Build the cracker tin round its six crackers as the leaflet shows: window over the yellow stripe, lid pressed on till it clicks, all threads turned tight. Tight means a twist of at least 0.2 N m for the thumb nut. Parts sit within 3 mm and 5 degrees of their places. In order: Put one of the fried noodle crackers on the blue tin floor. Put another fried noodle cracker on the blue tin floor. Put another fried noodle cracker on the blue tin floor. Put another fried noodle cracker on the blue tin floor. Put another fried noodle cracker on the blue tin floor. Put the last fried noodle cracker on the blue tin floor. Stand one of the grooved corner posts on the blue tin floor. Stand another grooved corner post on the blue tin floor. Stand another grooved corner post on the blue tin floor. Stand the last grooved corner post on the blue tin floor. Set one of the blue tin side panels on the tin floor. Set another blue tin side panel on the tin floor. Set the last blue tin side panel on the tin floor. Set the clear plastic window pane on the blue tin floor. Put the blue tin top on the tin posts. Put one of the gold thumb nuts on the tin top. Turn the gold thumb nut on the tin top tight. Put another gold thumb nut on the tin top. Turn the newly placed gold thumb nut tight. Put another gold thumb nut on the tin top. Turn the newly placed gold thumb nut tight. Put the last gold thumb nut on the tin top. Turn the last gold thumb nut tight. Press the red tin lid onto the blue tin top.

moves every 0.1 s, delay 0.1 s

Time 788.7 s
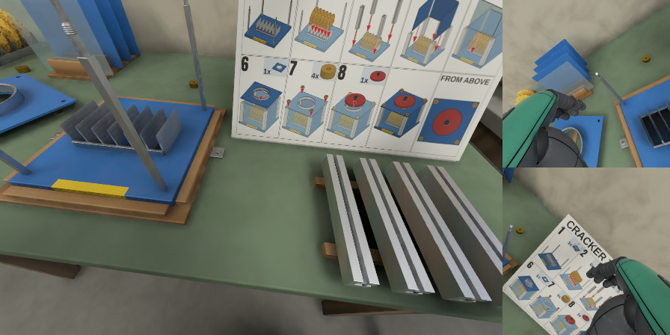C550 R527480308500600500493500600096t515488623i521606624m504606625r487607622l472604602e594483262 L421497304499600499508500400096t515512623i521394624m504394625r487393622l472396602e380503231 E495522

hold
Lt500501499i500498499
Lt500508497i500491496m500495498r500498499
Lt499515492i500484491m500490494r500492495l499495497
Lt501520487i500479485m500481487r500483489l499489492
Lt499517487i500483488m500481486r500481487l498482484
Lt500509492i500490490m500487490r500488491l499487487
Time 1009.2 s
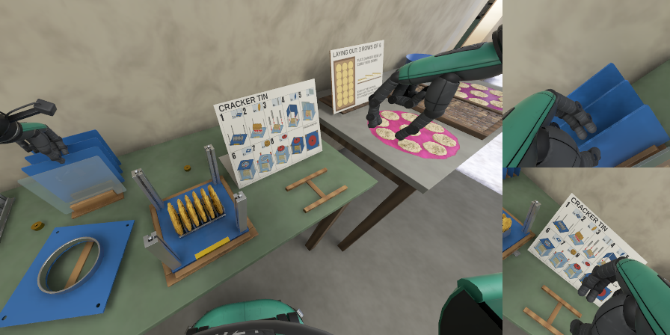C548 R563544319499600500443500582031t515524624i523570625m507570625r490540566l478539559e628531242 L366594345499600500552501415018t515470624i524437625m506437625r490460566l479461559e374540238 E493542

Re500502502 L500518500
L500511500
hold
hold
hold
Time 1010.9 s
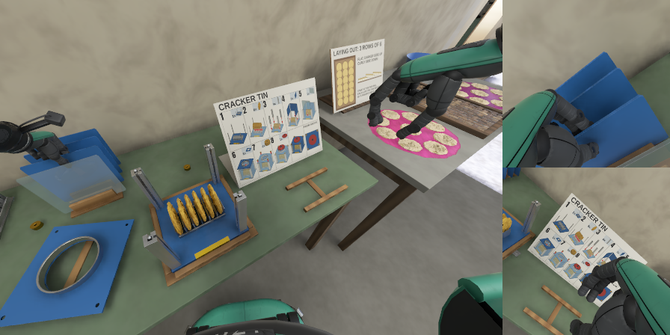C548 R563544319499600500443499582031t515524624i523570625m507570625r490540566l478539559e628531242 L366597345499600501553501415000t515462624i524448626m506447625r490460566l479461559e374541238 E493542

L500499500t503477490i497509495m499509494l501500497
L500491500t503479491r500500497
L500483500i497510495m499510495r500500497l501499498
L500476500l501500498
L500475501r500500497l500500498e500493502
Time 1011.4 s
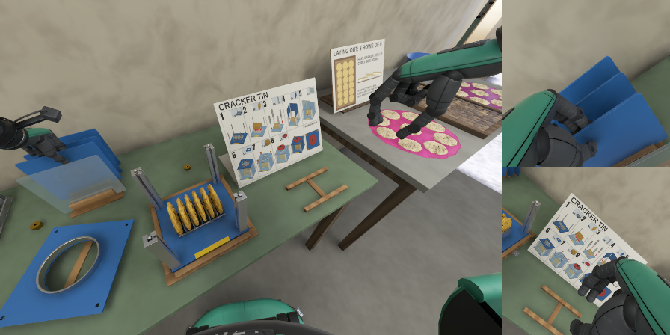C548 R563544319499600500443500582031t515524624i523570625m507570625r490540566l478539559e628531242 L365592345499600501553502415000t515460623i523447625m505447625r490460561l479460555e374540238 E493542

Re500501501 L500478501i498511496r500500497l500500498e500492501
L500483501
L500492499r500499497l500499498
hold
hold
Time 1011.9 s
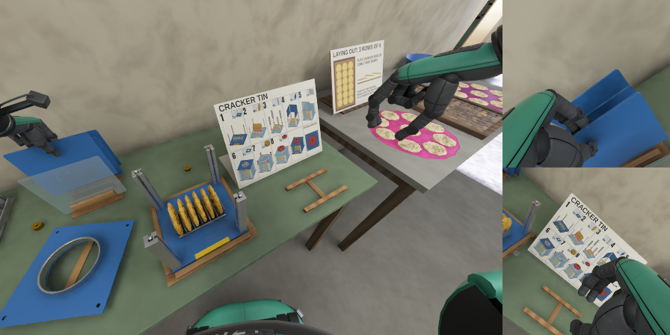C548 R563544319499600500443500582031t515524624i523570625m507570625r490540566l478539559e628532242 L365586346499600501553501415000t515460623i524447625m505447625r490459557l479459552e374539238 E493542

L500499500t502480492r499499499l500499499
hold
Ll501502501
Ll501502501
Ll501501502
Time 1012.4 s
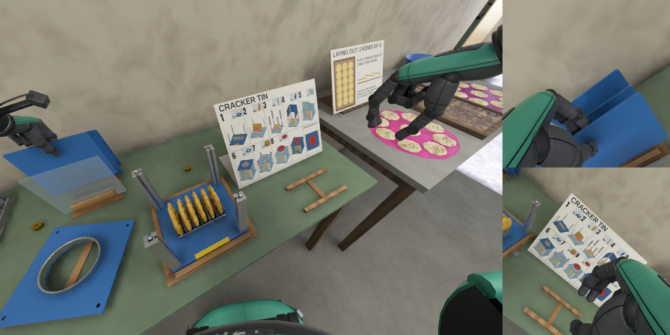C548 R563544319499600500443500582031t515524624i523570625m507570625r490540566l478539559e628532242 L365586346499600501553501415000t515460624i524448625m505447625r490459557l479460553e374539238 E493542

Ll501501502
Lr500499499
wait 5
L500487500
L500474500
L500460500
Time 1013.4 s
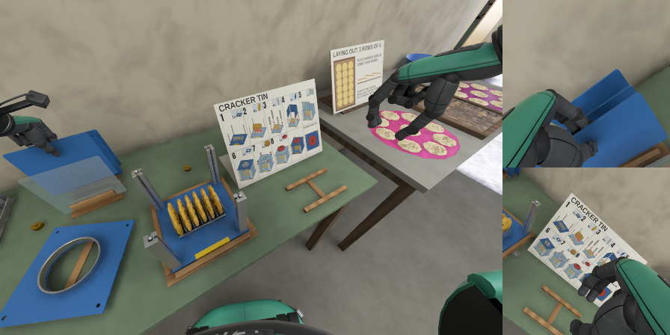C548 R563544319499600500443500582031t515524624i523570625m507570625r490540566l478539559e628532242 L365583346499600501553502415000t515460624i524448625m505447625r490458557l479461554e374538238 E493542

L501452500
L502442500
L505436500
L516436499
L532443498500501500500
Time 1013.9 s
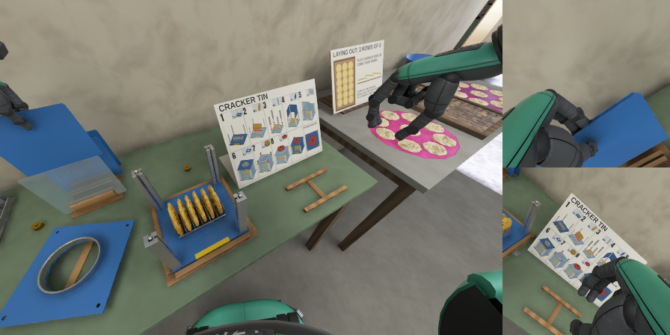C548 R563544319499600500443500582031t515524624i523570625m507570625r490540566l478539559e628532242 L366556346499600502553502415000t515460624i524448625m505447625r490458557l479461554e375534244 E493542

L549459496e504491514
L562476496501501501500e504494512
L569491495501501501500e505498514
L571497495501502501500e507500518
L571501495e509501522
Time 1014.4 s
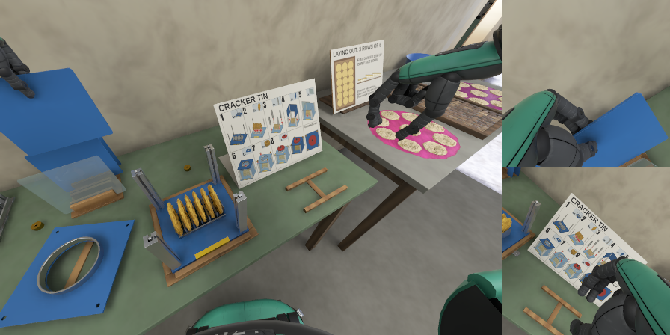C548 R563544319499600500443499582031t515524624i523570625m507570625r490540566l478539559e628532242 L393541344498600504552504415000t515460624i524448625m505447625r490458557l479461554e377532251 E493542

L571500496501501500500
L571500496501501500500
L571500495501501500500
L569499495501501500500e523494535
L565500496501502500500e523482530
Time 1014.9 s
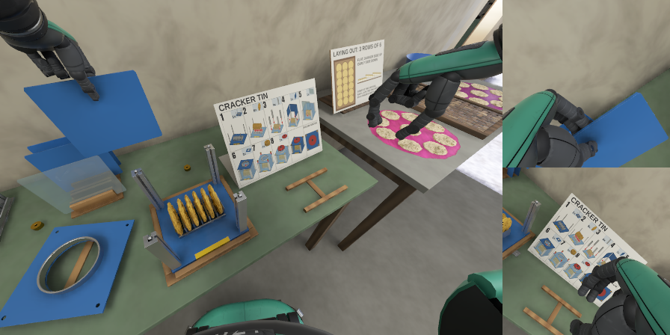C548 R563544319499600500443500582031t515524624i523570625m507570625r490540566l478539559e628532242 L432541341497600507550507414000t515460624i524448625m505447625r490458557l479461554e386531266 E493542

L555503496e519476522
L543508496e514480515
L525514497e508491508
L511517499
L502512500
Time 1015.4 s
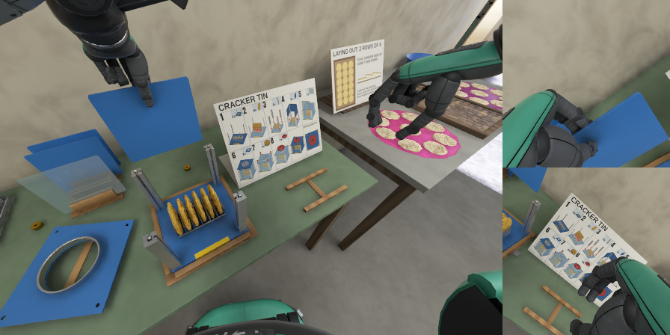C548 R563544319499600500443499582031t515524624i523570625m507570625r490540566l478539559e628532242 L450546339497600507549508413000t515460624i524448625m505447625r490458557l479461554e392524273 E493542

hold
hold
hold
hold
L500500500
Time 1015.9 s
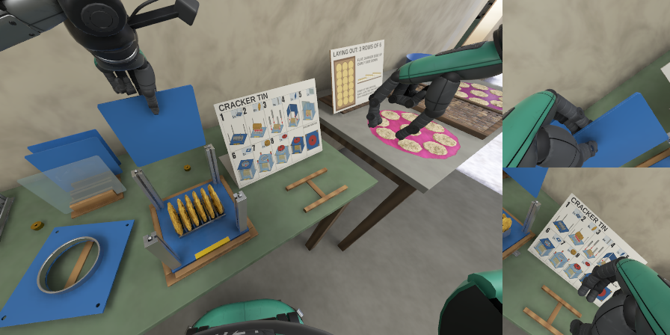C548 R563544319499600500443500582031t515524624i523570625m507570625r490540566l478539559e628532242 L450548339497600507549507413000t515460624i524448625m505447625r490458557l479461554e392525273 E493542

L500502500
L500503499
L500504499
L500503499
L499503499
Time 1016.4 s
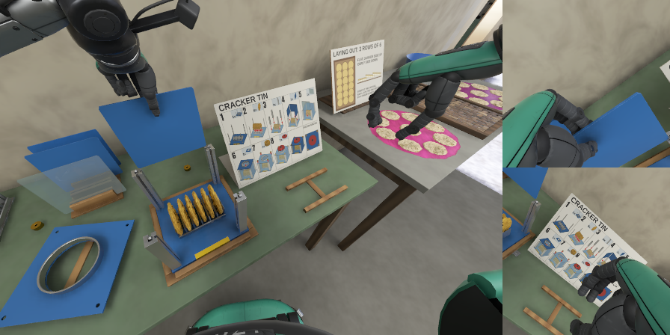C548 R563544319499600500443500582031t515524624i523570625m507570625r490540566l478539559e628532242 L451550339497600507549507413000t515460624i524448625m505447625r490458557l479461554e392526273 E493542

L499504499
L500505500
L500506500
L500505500
L500503499
